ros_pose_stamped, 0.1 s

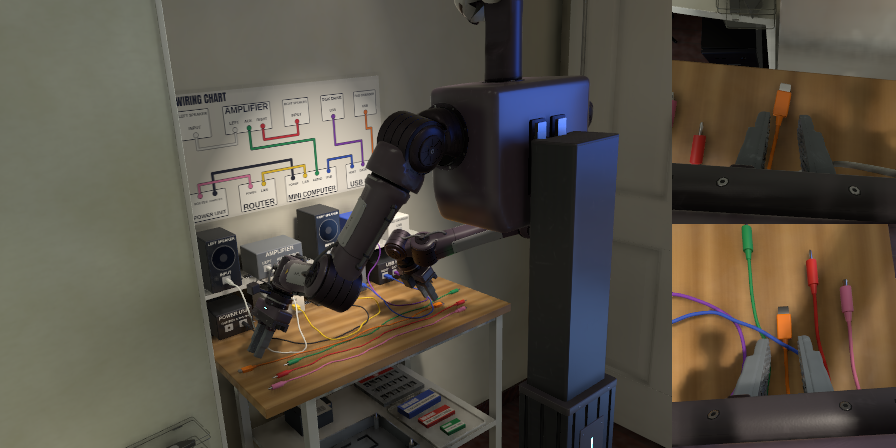R 431 -136 897, -1 -51 -86, -100 0 1, 25. L 481 403 894, 0 56 -83, 100 0 0, 25. Base. Camera -699 907 1565, 81 -53 -27, -56 -82 -7
right_pose: {position: {x: 0.4314, y: -0.1363, z: 0.8968}, orientation: {x: 0.683, y: -0.682, z: 0.183, w: 0.188}}
right_gripper: {position: 0.0247}
left_pose: {position: {x: 0.4814, y: 0.4027, z: 0.8942}, orientation: {x: -0.676, y: -0.676, z: -0.207, w: 0.205}}
left_gripper: {position: 0.0247}
base: {forward: 0.0000, left: 0.0000, turn_left: 0.000}

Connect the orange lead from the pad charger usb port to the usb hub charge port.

right_pose: {position: {x: 0.4306, y: -0.1578, z: 0.8949}, orientation: {x: 0.679, y: -0.679, z: 0.195, w: 0.200}}
left_pose: {position: {x: 0.4814, y: 0.4108, z: 0.8899}, orientation: {x: -0.688, y: -0.664, z: -0.210, w: 0.202}}
base: {forward: 0.0002, left: 0.0000, turn_left: 0.000}
